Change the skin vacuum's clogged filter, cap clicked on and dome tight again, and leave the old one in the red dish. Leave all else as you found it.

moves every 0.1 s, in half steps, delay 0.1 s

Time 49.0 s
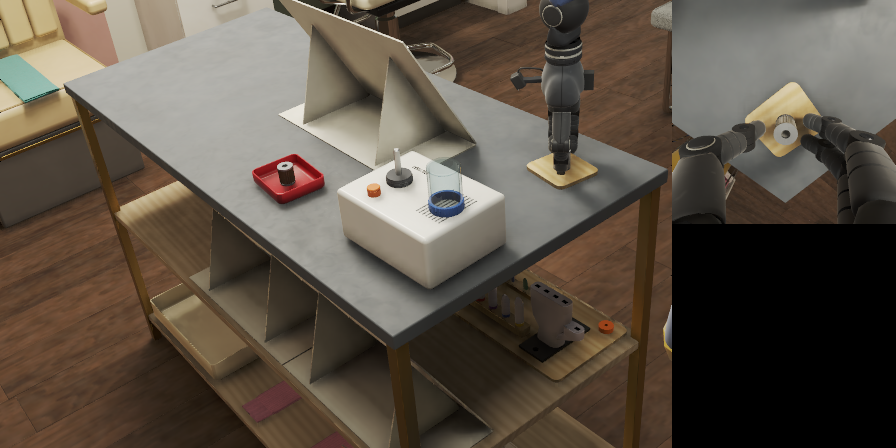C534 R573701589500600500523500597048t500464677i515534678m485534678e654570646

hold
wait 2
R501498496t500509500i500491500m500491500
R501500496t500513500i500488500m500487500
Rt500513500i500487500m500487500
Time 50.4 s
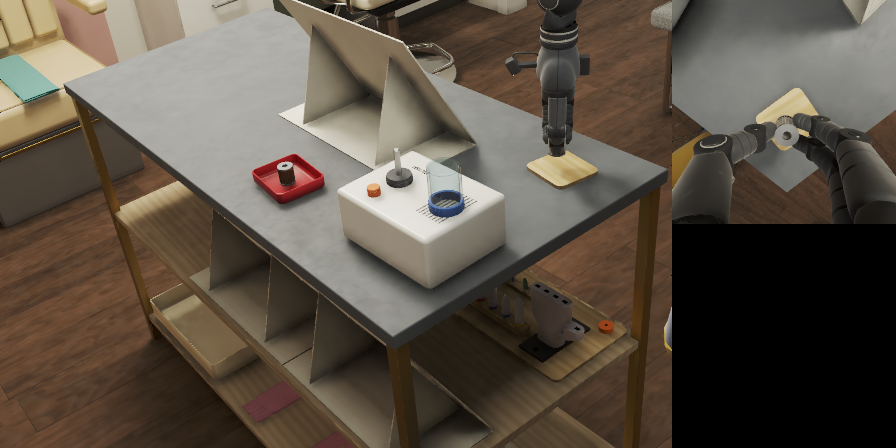C534 R569692587499600500519500598018t500480676i515520678m485520678e654566644

R423436462500466498500e440456466
R421440459500464500500e440462466
R421440459500462500500e441462464
R421440461500462500500e441462462
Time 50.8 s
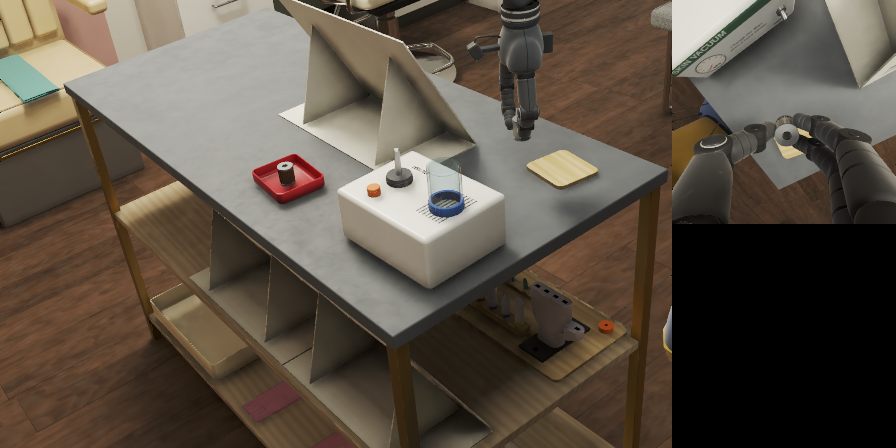C534 R554680580500600500497500600018t500480676i515520678m485520678e641555635

R421440459500462502500e445466461
R419440459500462502500e444466456
R419442459500464500500e443468454
R417448458500464500500e438470449
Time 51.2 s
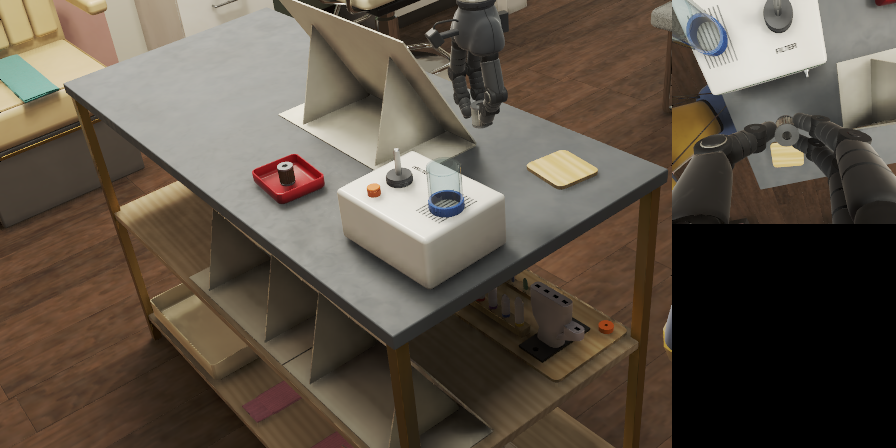C534 R534665571500600500465500594018t500480676i515520678m485520678e627545625

R414458455500464500500
R408470452500472502500
R405482449500482502500
R416496454501490502500
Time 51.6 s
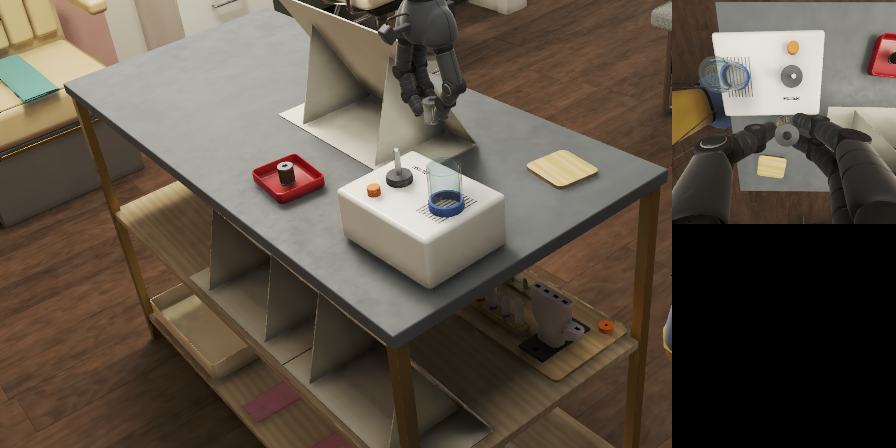C534 R514657561500600499444501583018t500480676i515520678m485520678e611540613

R433508462
R458516476
R480520487
R493514494
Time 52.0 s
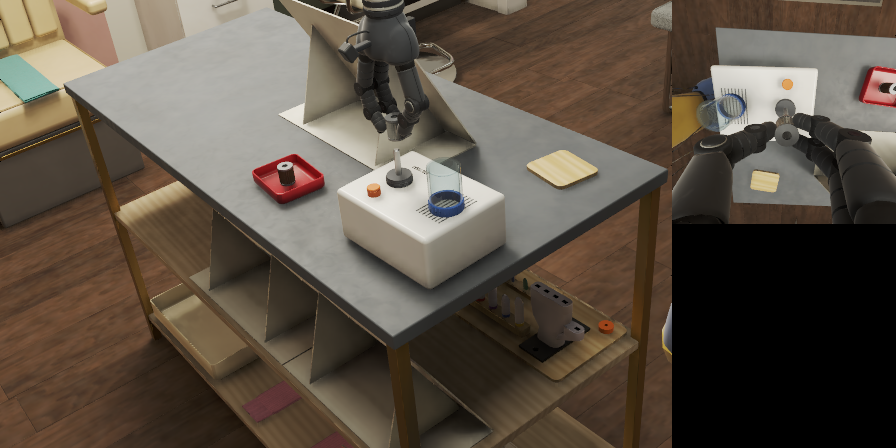C534 R502659555500600500441500581018t500480676i515520678m485520678e597541605

R499506498
hold
hold
hold
hold
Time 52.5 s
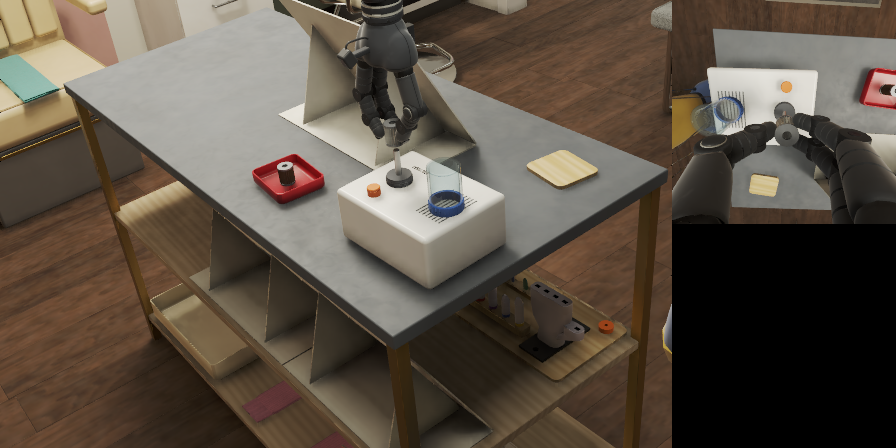C534 R501662555499600500441500581018t500480676i515520678m485520678e596543605

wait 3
R499502498
R499506498
R499506496
R501506496
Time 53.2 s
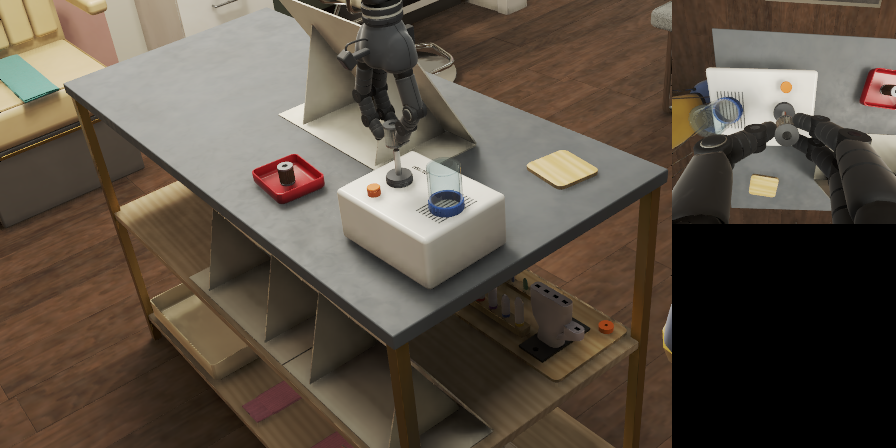C534 R501662555499600500441500581018t500480676i515520678m485520678e596543605

R501508496
R500508498
R500506498
R499506496
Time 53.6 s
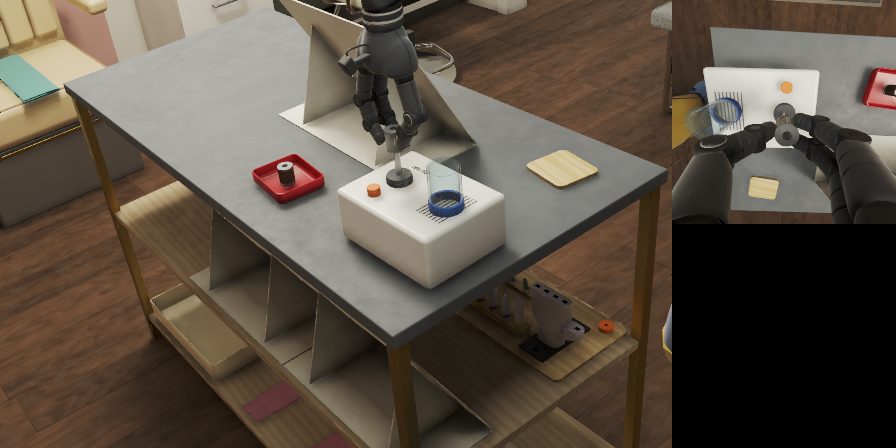C534 R501664555500600500441500581018t500480676i515520678m485520678e595544606

R499506496
hold
R500498498
hold
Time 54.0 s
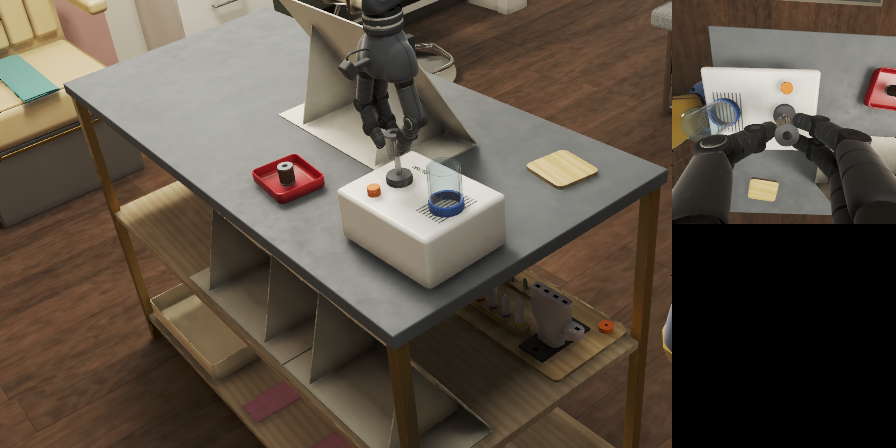C534 R501666555500600500441500581018t500480676i515520678m485520678e594545606

hold
R500508498e494504499
R500518498t500517493i500485494e492508500
R499522498
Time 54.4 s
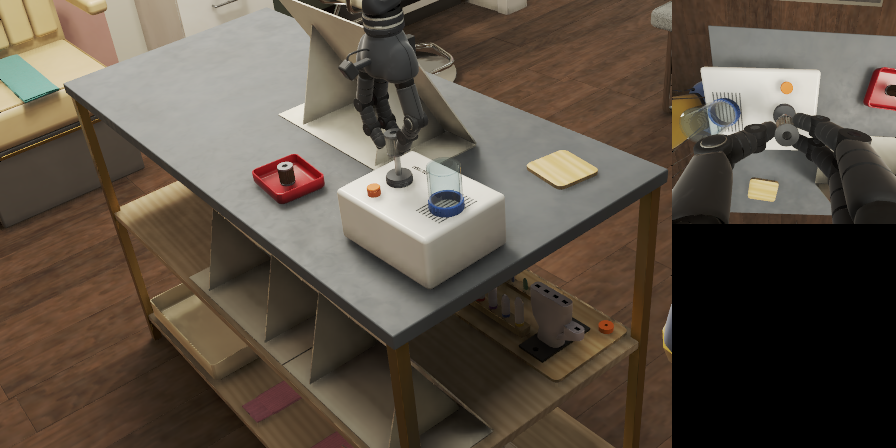C534 R501667555500600500441500581018t500480676i515520678m485520678e594545606

R499524498
R500524498
R500522498
R499520498
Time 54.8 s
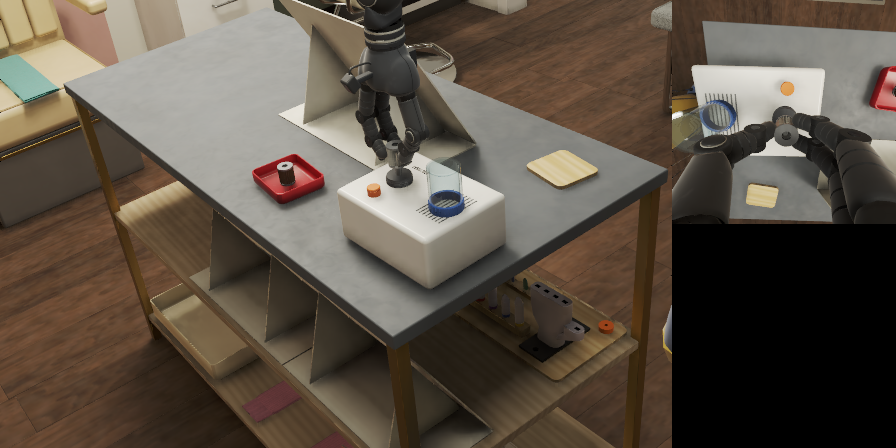C534 R501672555500600500441500581018t500479676i515520677m485520677e592547607

R499516498
R499508498
R500502498
R500500498
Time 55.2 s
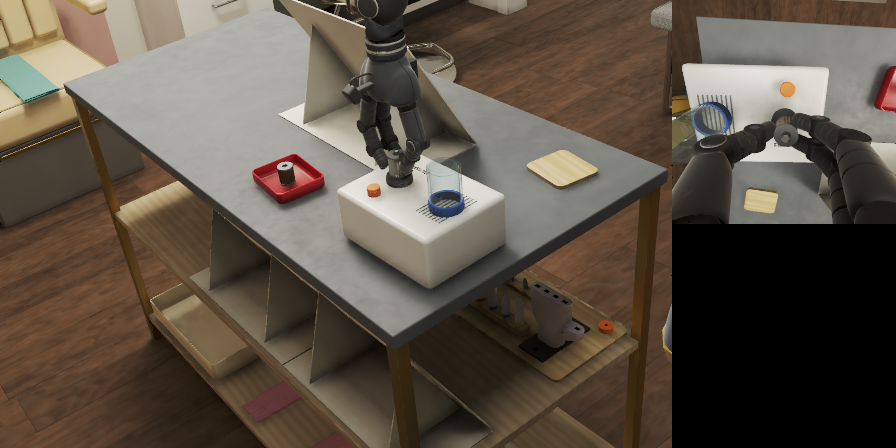C534 R501676555500600500441500581018t500479676i515519677m485519677e591550607

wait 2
Rt500514495i500489496m500490497
R499496498t500505499i500496499m500496499
Rt500499500i500501500m500501500
Rt500498500i500502500m500502500
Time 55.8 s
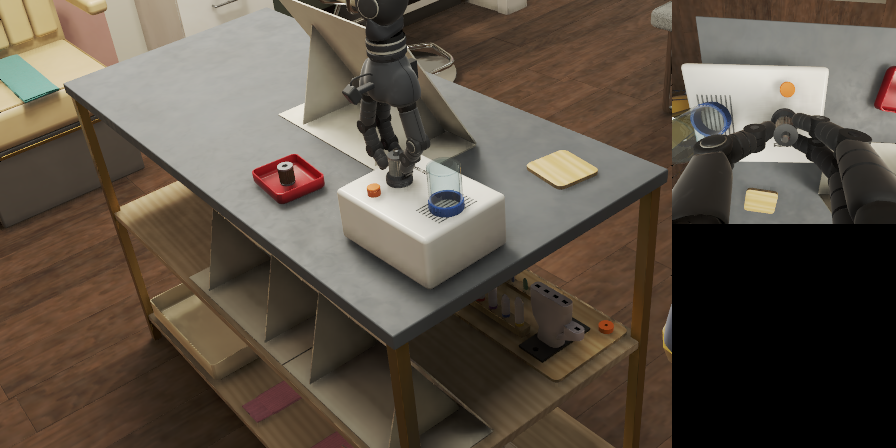C534 R501676555499600500441500581019t500478676i515520677m485520677e591550608

Rt500497499i500503500m500503500
R499498496t500497500i500504500m500504500
R489504487t500488500i500512500m500512500
R478510479i500511500
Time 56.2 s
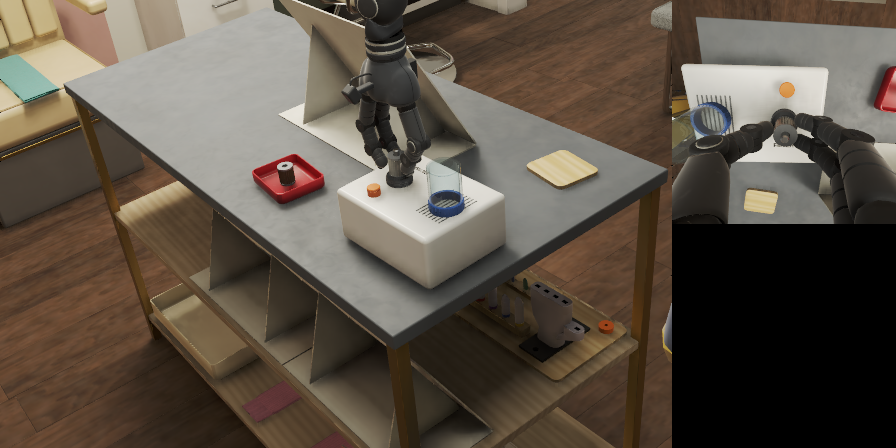C534 R501676555499600500442500581027t500474676i515524678m485524678e591550608

R468516472t500492500m500509500
R462518469i500504500
R468516472500500500500
R476510478
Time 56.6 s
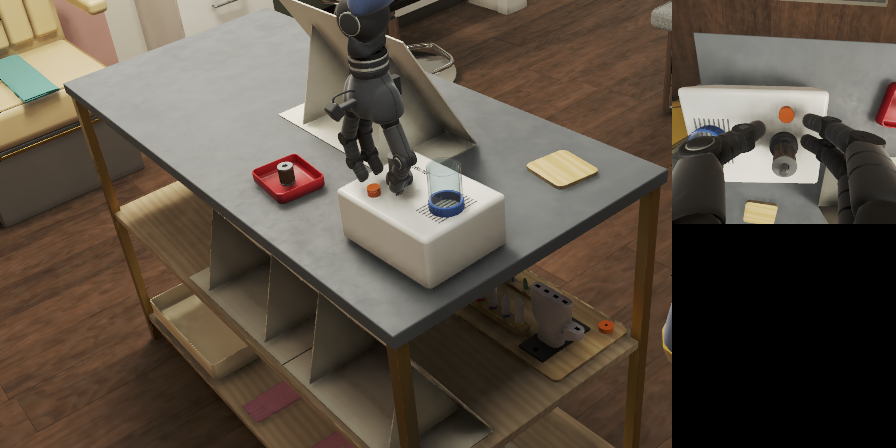C534 R493680549500600500441500581048t500464677i515534678m485534678e584553603

R487502487
hold
hold
R501500496
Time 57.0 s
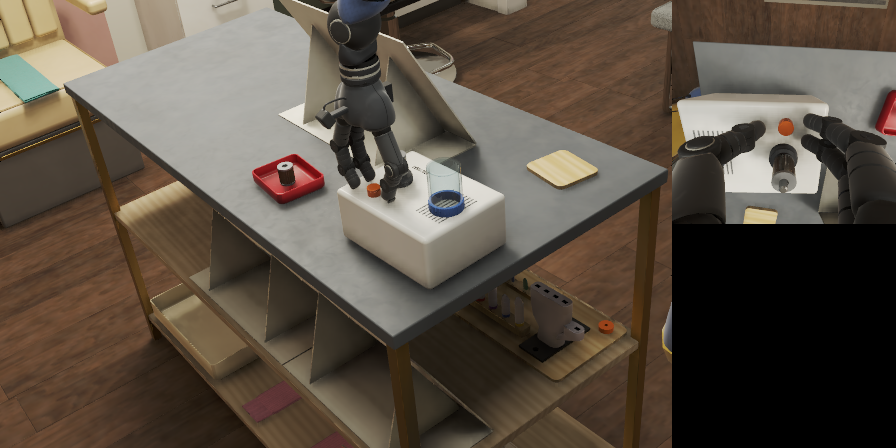C534 R491681547500600500442500581048t500464677i515534678m485535678e580554601

R499500496
hold
hold
hold
R499502496t500508500i500492500m500492500
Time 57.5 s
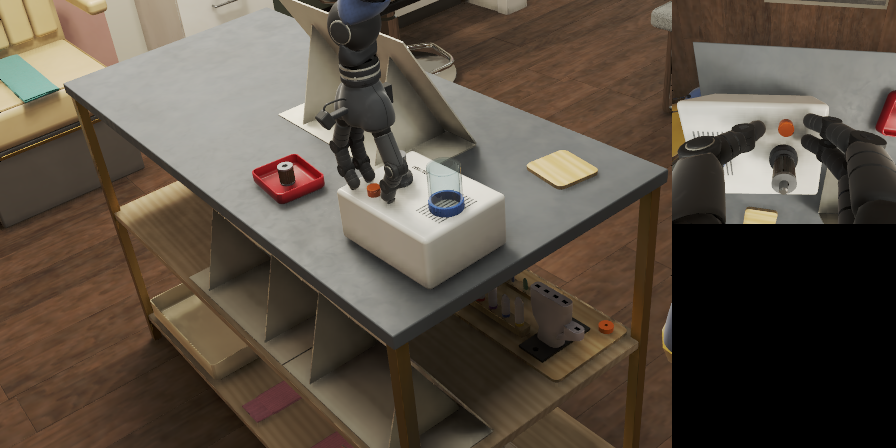C534 R491681547500600500441500581048t500464677i515534678m485535678e580554601

R497504495t500512500i500489500m500489500
Rt500512500i500489500m500489500
Rt500512500i500488500m500489500
R500500498t500511500i500488500m500489500
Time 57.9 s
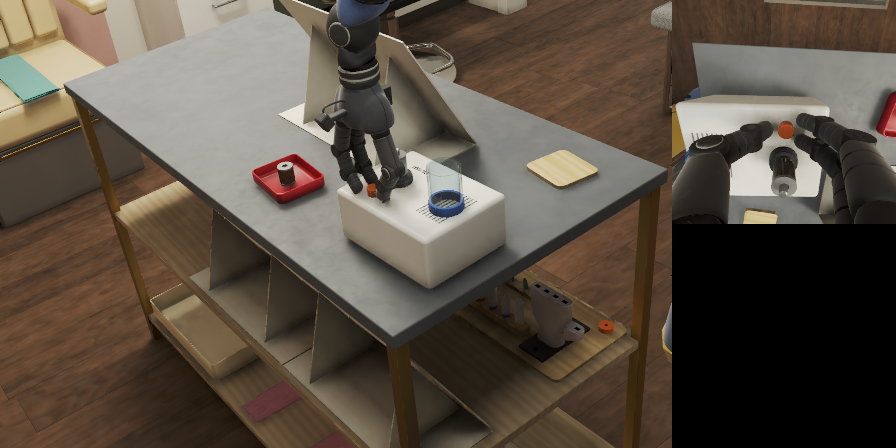C534 R490682547500600500441500581028t500474677i515525678m485525678e579554601

Rt500503499i500498499m500498499
Rt500510496i500493497m500492497
R499498498t500516492i500489495m500488495
R501480496t500517493i500488496m500486495
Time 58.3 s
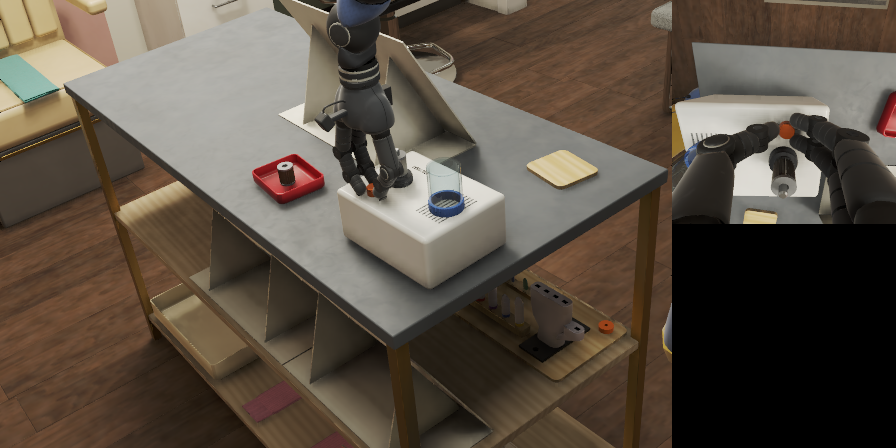C534 R490682547500600500442500581011t500484675i515516676m485518677e579555601

R501460496m500485495
R501440496
R502430499m500484494
R509436504m500483494
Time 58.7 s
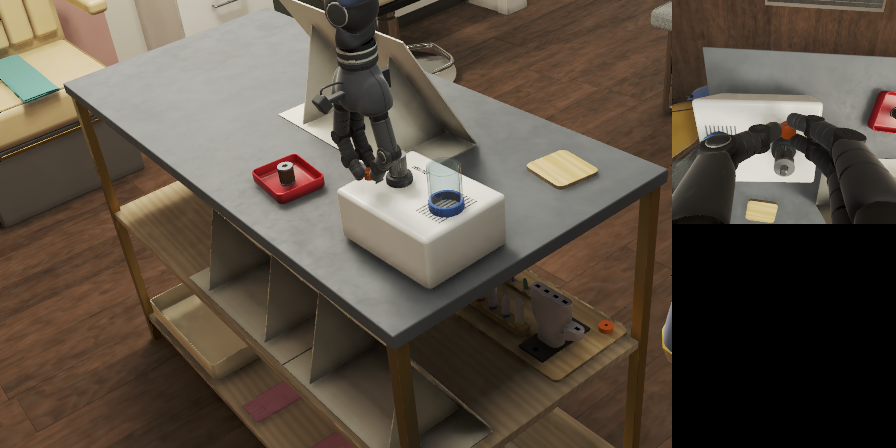C534 R491672547499600500441500581007t500486675i515512676m485519678e582550600

R518450512
R532470522
R543488528
R539500527
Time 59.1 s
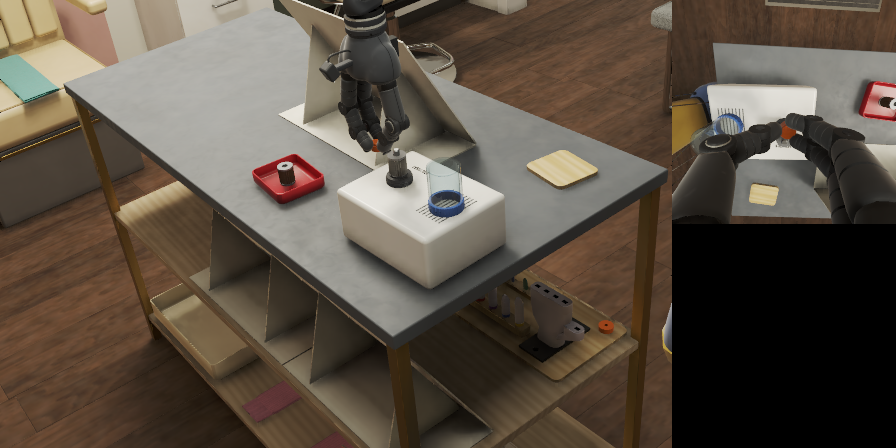C534 R496663551499600500442500581006t500486675i515511675m485519678e589544601

R528506519e519500517
R515506508
R504502499t500512495i500496499m500484494
Rt500509497i500499500m500486495
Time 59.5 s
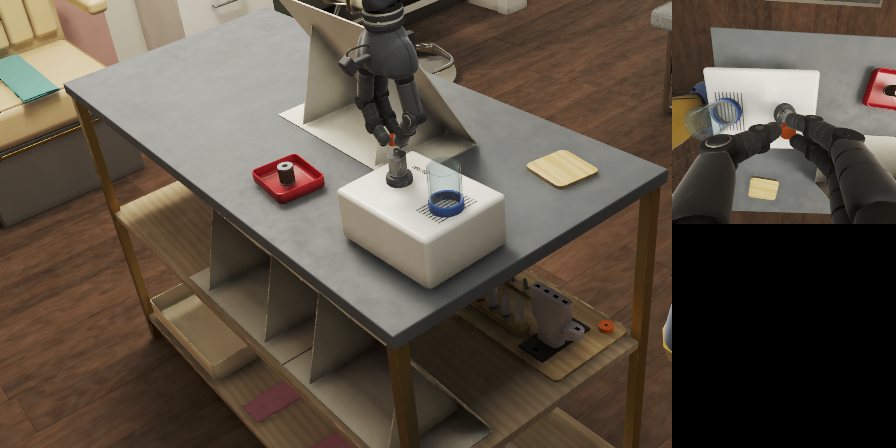C534 R501664555499600500441500581007t500486675i515511675m485519678e595544605

hold
hold
Rm500487495
hold
hold
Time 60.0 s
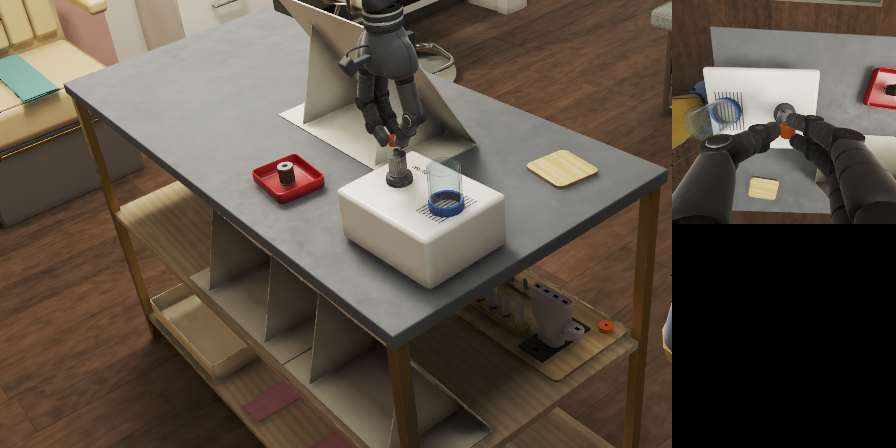C534 R501665555500600500442500581008t500485676i515512676m485518678e595544605

R501500496
R499502494
R499504494
R499504496
R501506496
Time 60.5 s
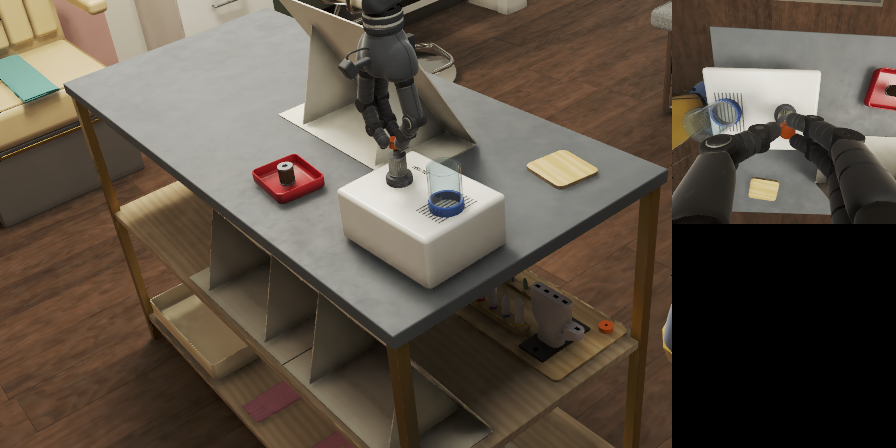C534 R501666554500600500442500581008t500485676i515512676m485518678e594544605

R501506496
R500506498
R500506498
R500506498
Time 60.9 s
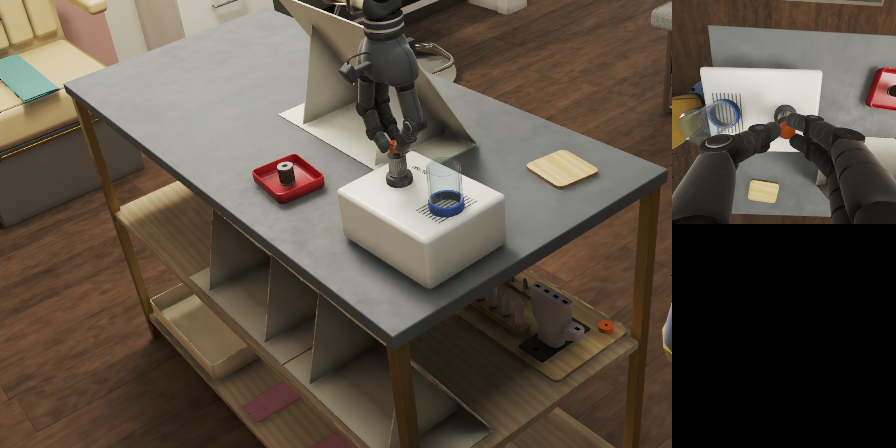C534 R501667554500600500441500581008t500485676i515512676m485518678e594545606

R499508498
R500506498t500511496i500497499m500486495
R500502498t500513495i500496499m500484494
R500498498t500515493i500494498m500483493
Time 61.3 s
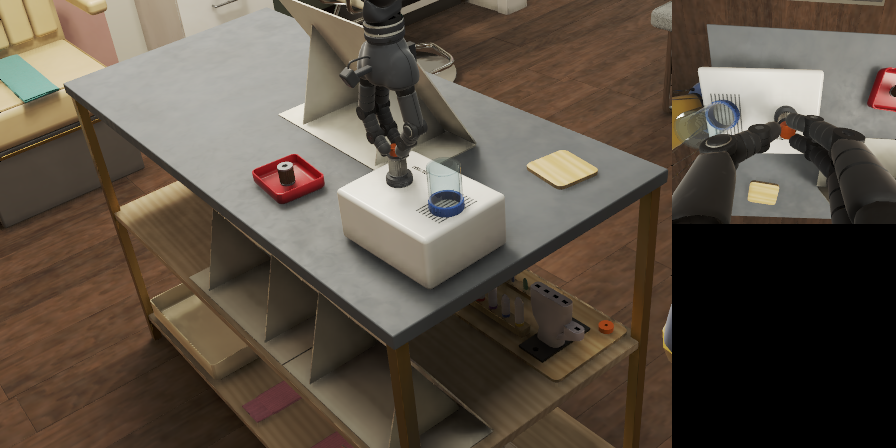C534 R501669554500600500441500581008t500485676i515511676m485518678e593546606

Rt500516493
Ri500493498m500482493
hold
hold
hold
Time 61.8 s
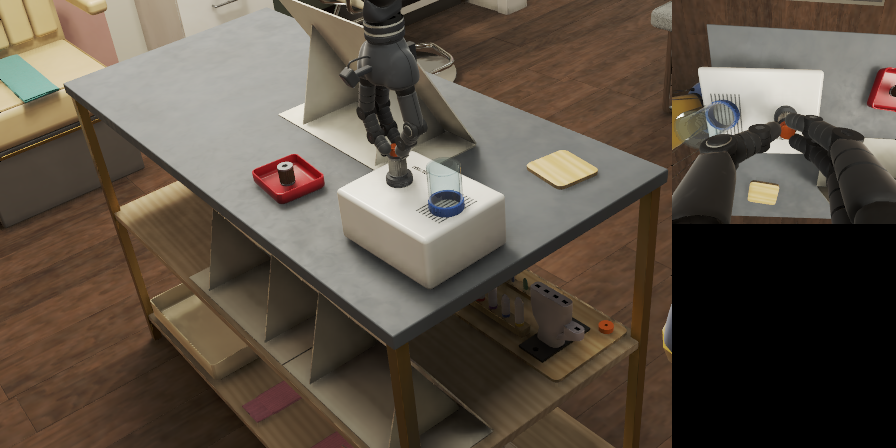C534 R501669554500600500441500581007t500485676i515511676m485518678e593546606

R500504498
R500510498
R500514498
R500516498
Rm500484494
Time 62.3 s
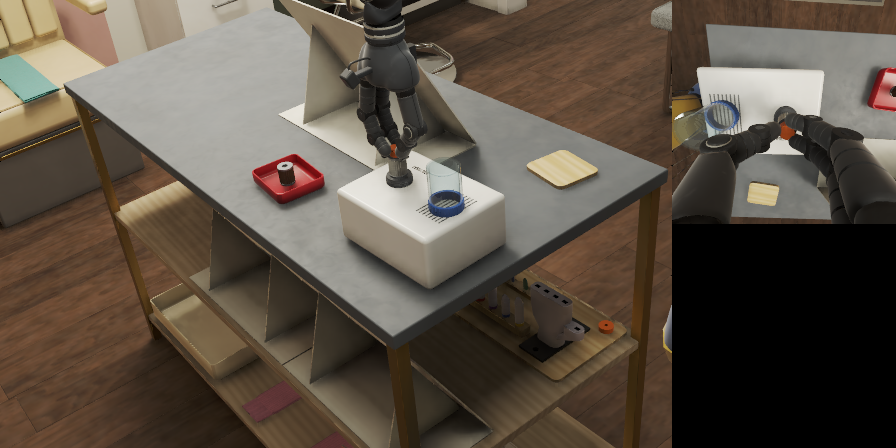C534 R501669554499600500441500581007t500485676i515510676m485517677e593546606

Rt500518492i500492496m500485495
hold
hold
Rt500509497i500496499m500492498
R500512500t500499500i500500501m500499500
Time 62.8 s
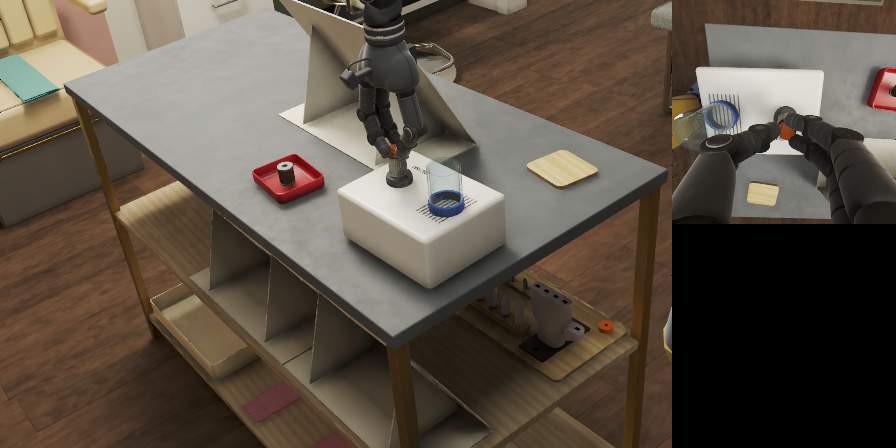C534 R501669554499600500442499581006t500485676i515510675m485517677e593546606

Rt500499500i500502500m500501500
R502508499t500498499i500503500m500503500
R503492497t500498499i500505500m500505501
R503474497t500492500i500513502m500511502
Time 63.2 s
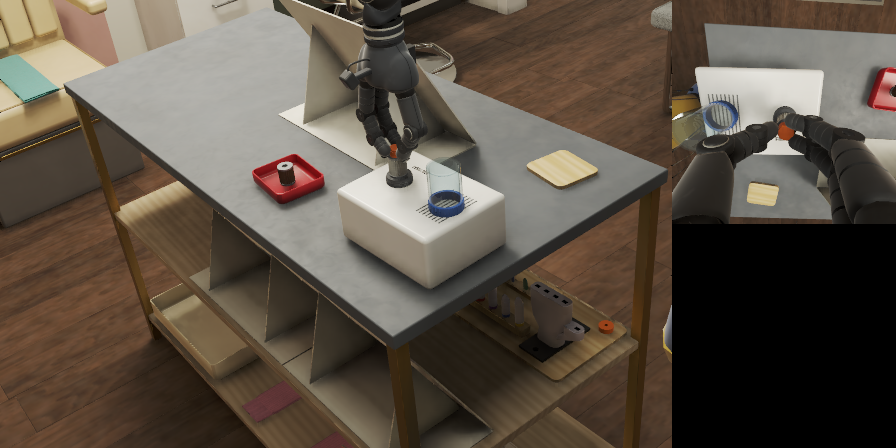C534 R501669554500600500441500581011t500481676i515511675m485518676e593547606

R503456497t500481500i500525502m500521501
R506448491t500476501i500530502m500524501
R513458478t500475500i500529501m500526500
R525472463t500475500i500527500m500526500
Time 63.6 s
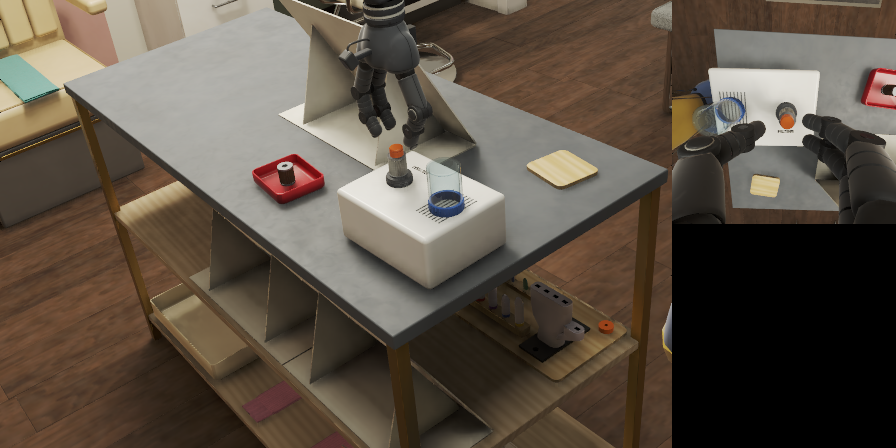C534 R502662554499600500442500581048t500464676i515533677m485537678e596543605

R539482447t500479500i500521500m500520500
R550490434m500511500
R553496432
R547498437e501494494
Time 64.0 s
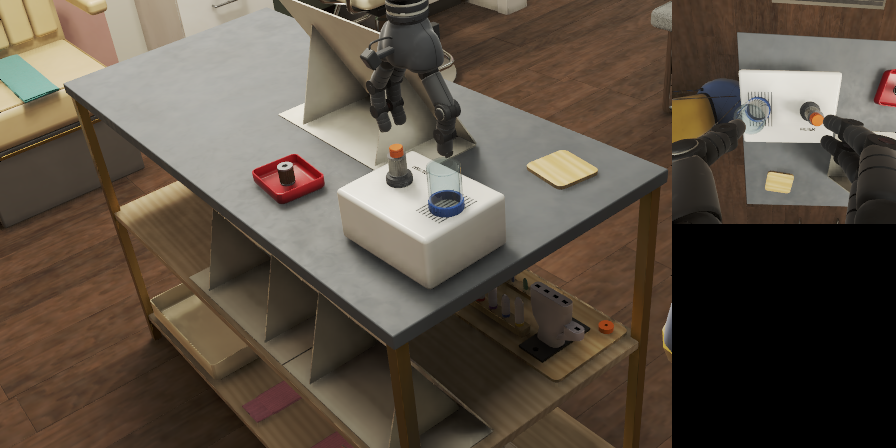C534 R511658541499600500442499581103t500437677i515562678m485562678e598539604

R536500453
R524500467
R510498482
R504498491
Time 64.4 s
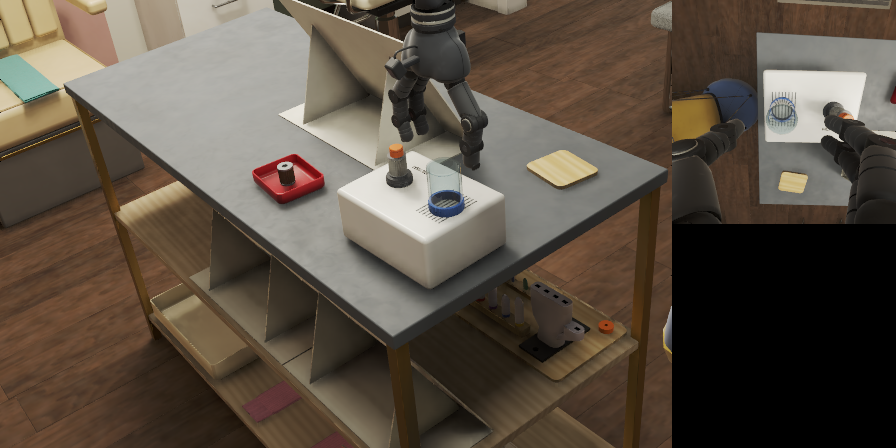C534 R518658533499600500442499581105t500436677i515563678m485563678e599538602

hold
hold
hold
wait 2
R499526496t500512500i500491500m500492500
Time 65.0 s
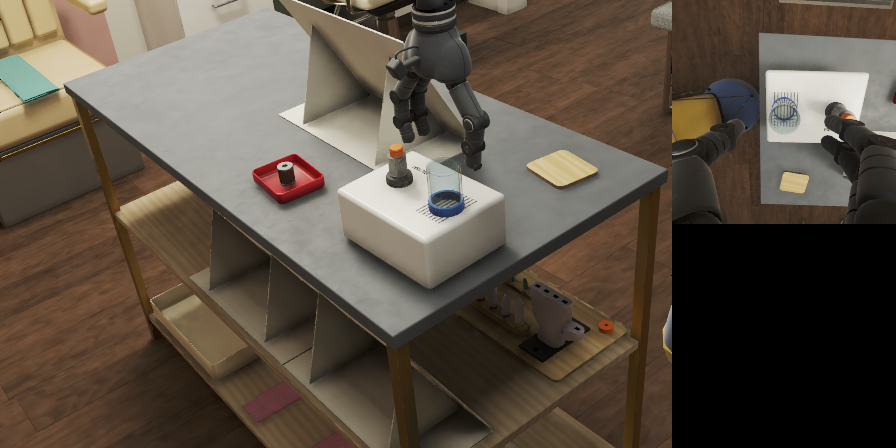C534 R518658532500600500442500581105t500436677i515563678m485563678e598538602

R499556496t500516500i500487500m500488500
R499574496t500513500i500487500m500488500
R499574498t500505500i500488500m500488500
R500562498i500488500m500488500
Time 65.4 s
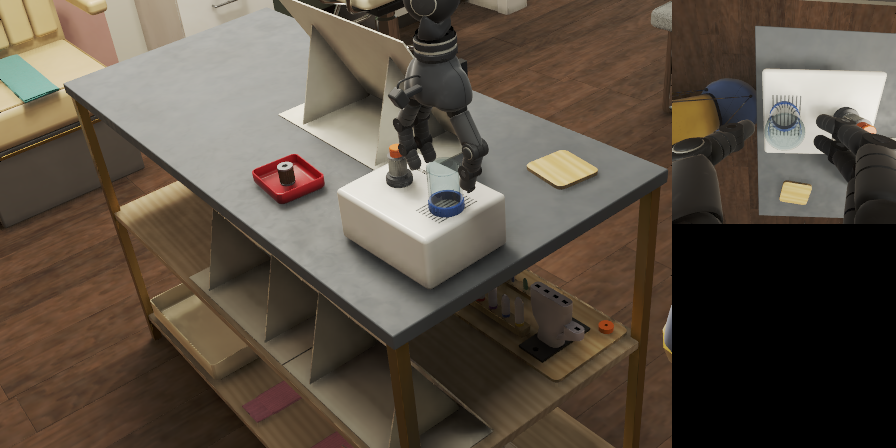C534 R518670532500600499442501581078t500450677i515550678m485551678e593544604

R501544496t500507500i500488500m500488500e480524506
R503524497t500511500i500488500m500488500
Rt500512500i500488500m500488500
Rt500512500i500490500m500489500
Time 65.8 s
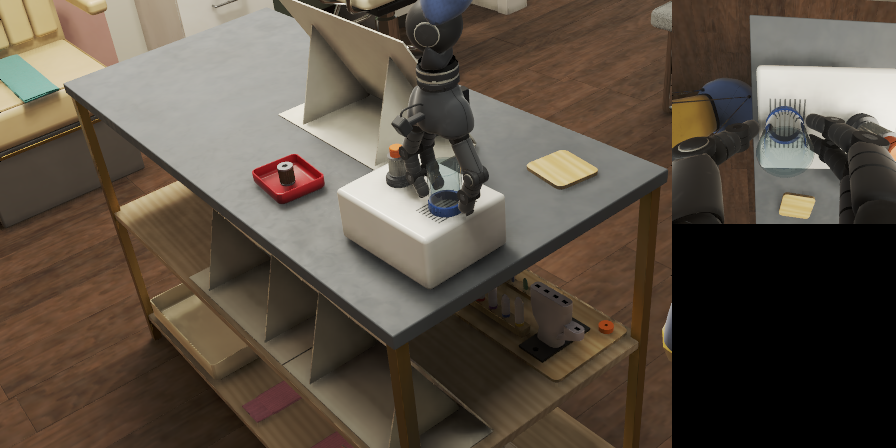C534 R518679532500600500441500581056t500458677i515536678m485537678e589549605

R499498498t500511500i500495500m500495500
Rt500501500i500499500m500499500
R499496498t500508497i500493498m500493498
R501478496t500516495i500485496m500486496
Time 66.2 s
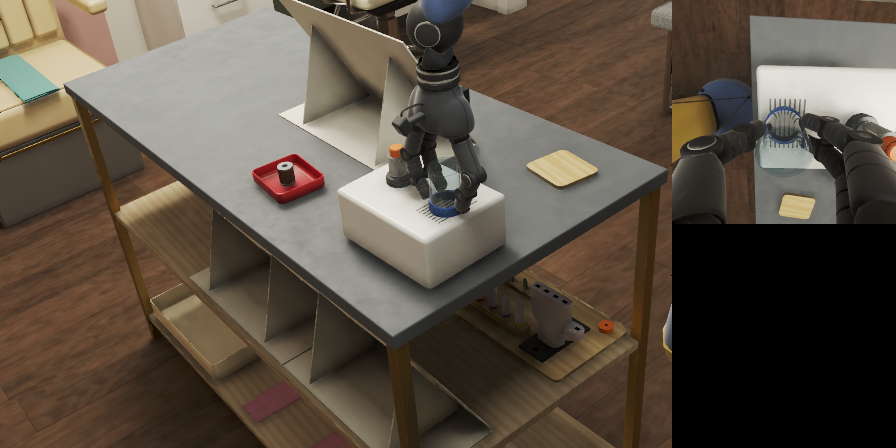C534 R518679532500600500441500581045t500464677i515532678m485531679e589549606

R501456496t500523492i500481494m500482494
R500432498500502500500
R495422503500504500500t500524492i500481494m500482494
R487432513500506498500t500523493m500482495
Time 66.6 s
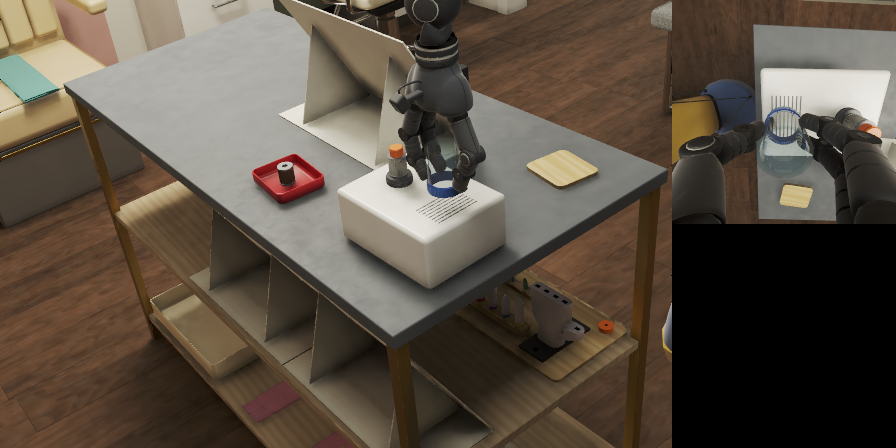C534 R518668532499600499442500582042t500466676i515530678m485529678e593545605

R475448529
R460470548500504500500e513490499
R448486564500506500500
R445494567500506500500
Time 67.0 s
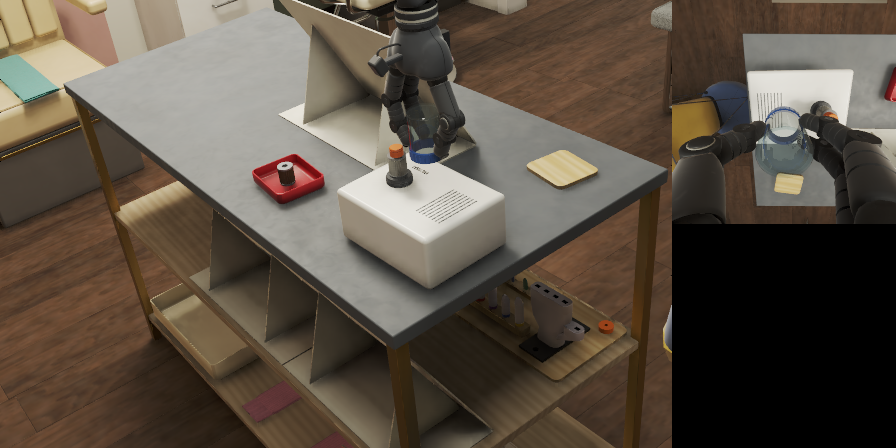C534 R511659541500600499446501584042t500466676i515530678m485529678e598540604

R450500564502504500500
R465506545
R478512524
R489508510
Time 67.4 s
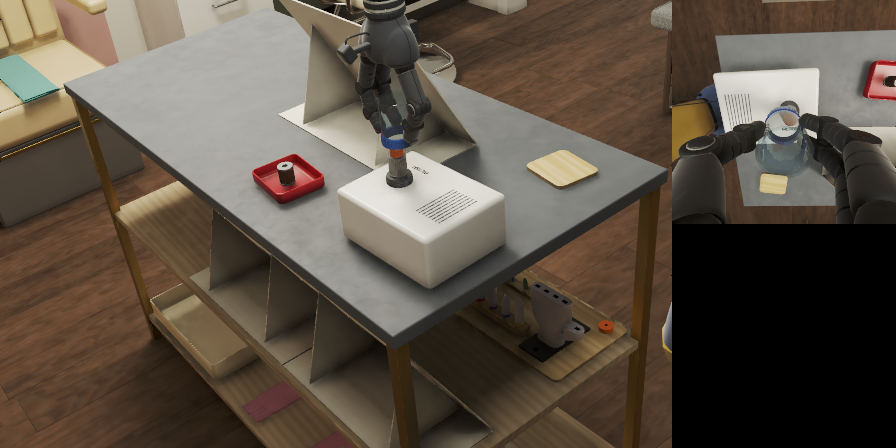C534 R502660554500600499448501585042t500466676i515530678m485529678e596542605

R496502501
hold
R500500498
hold
hold
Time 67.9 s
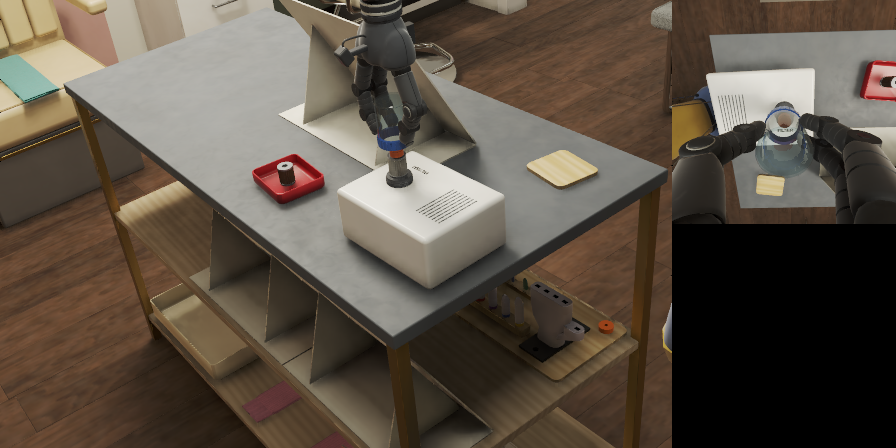C534 R501661555500600500447500585042t500466676i515530678m485529678e596543605

hold
R499514496500498500500
R499530496500494500500
R500542498500492500500
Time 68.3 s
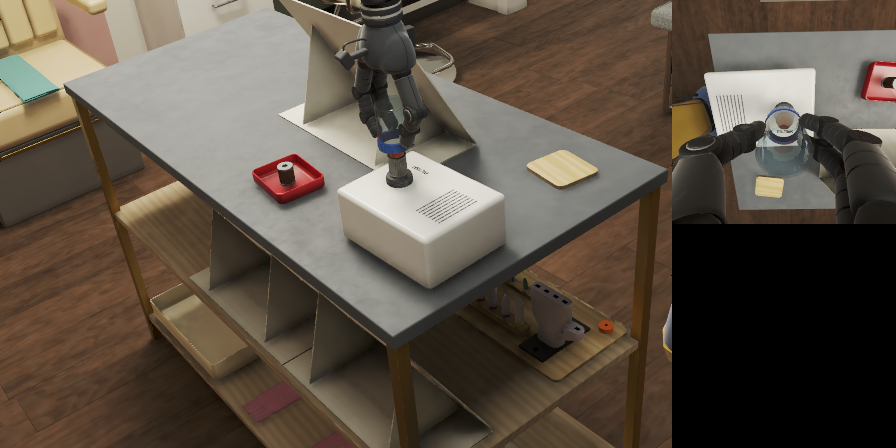C534 R501664555500600500446500584042t500466676i515530678m485529678e595544606

R500544498500492500500
R500540498500492500500
R501530496502494500500
R499520496501496502500
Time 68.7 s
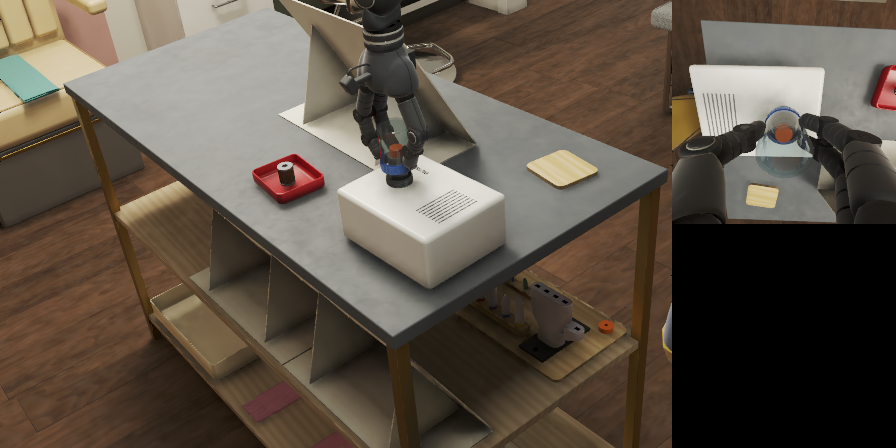C534 R501673555500600500441501581042t500466676i515530678m485529678e592549607

R499514496
R500510498500500500500
R500508498
R500506498
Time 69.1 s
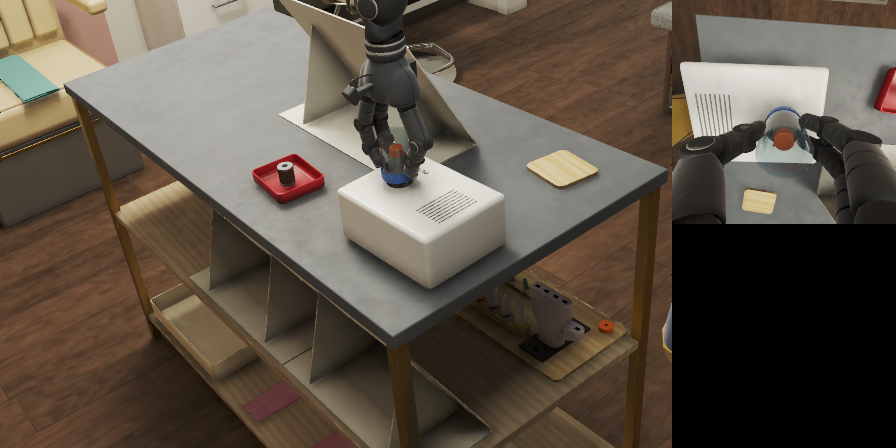C534 R501676555500600500440500580042t500466676i515530678m485529678e591551608

R500504498
hold
R499500496
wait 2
R499500496500506500500
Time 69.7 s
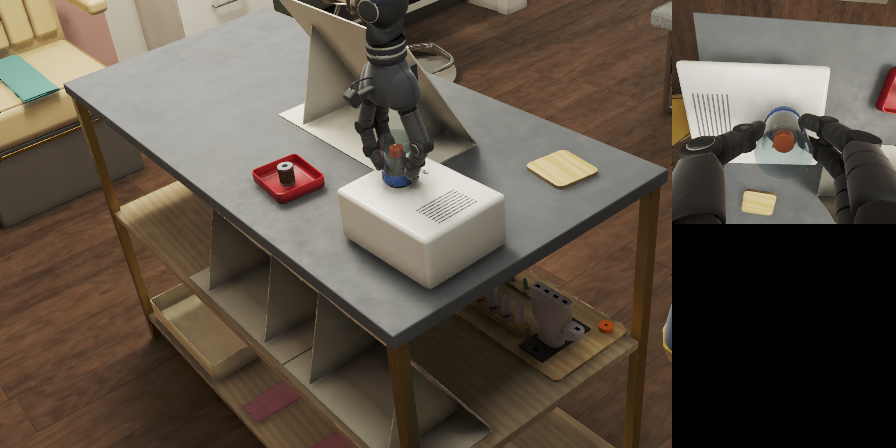C534 R501677555500600500441500580042t500466676i515530678m485529678e590551608

R499500496500514500500
R497500495500530500500
R497500495500550500500e496516509
R497500495498572500500
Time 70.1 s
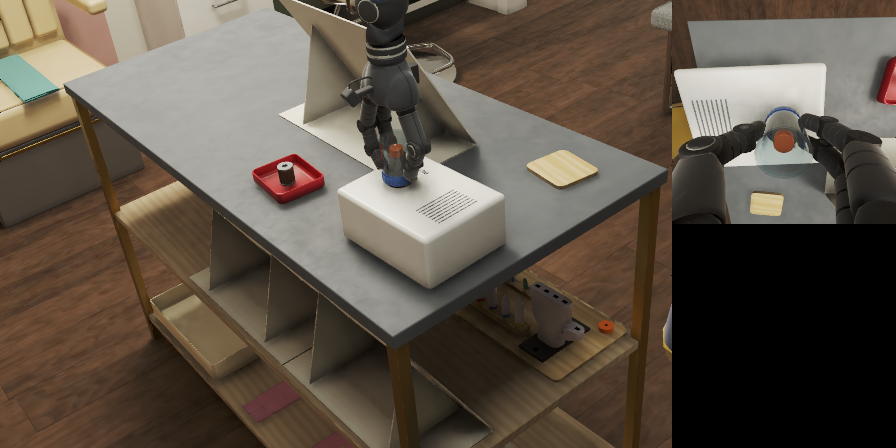C534 R501677555500600500451500587042t500466676i515530678m485529678e590552609

R495500497498588500500
R495500497500596500500
R495500497500596500500e492528515
R492500498500596500500
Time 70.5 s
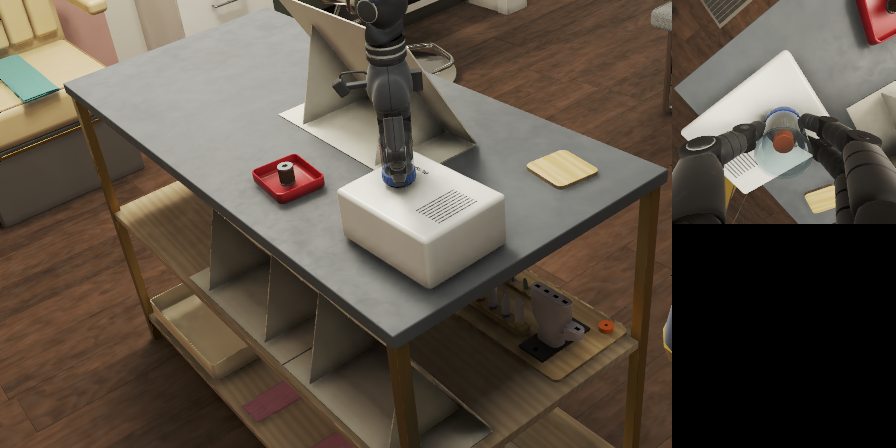C534 R501678555500600500510500599042t500465676i515530677m485529678e589558612

R492500498500596500500
R492500500500596502500
R491500502500596502500
R493500503500598502500e497528514
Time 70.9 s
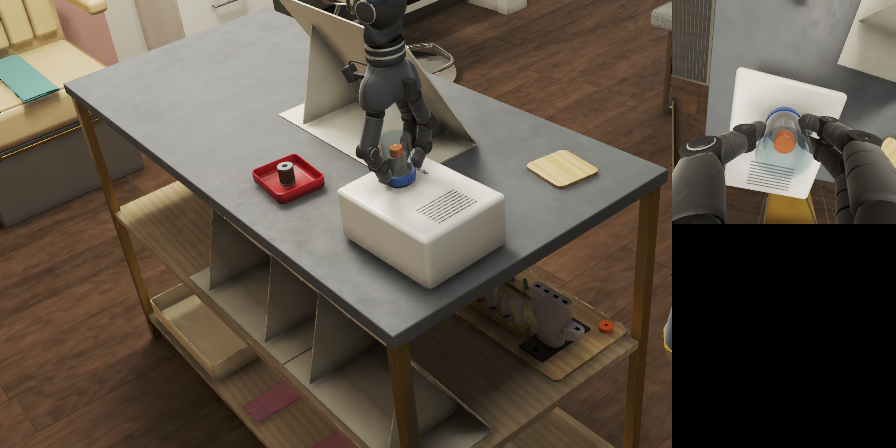C534 R501678555500600500573500568042t500466676i515530677m485530678e588564615

R493500504500596502500
R493500504500598502500
R493500504500596500500
R495500505502592500500t500521493i500478494m500479494e499506504
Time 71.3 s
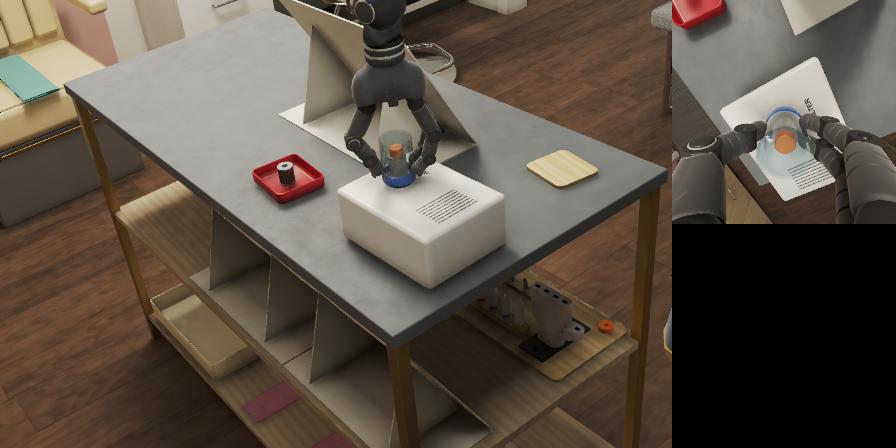C534 R501678555500600500599500511042t500467676i515531678m485531678e587569618

R497500505501590502500e505482495
R499500506501592502500
R498500508501596502500e502518511
R499500506502596500500e498518508
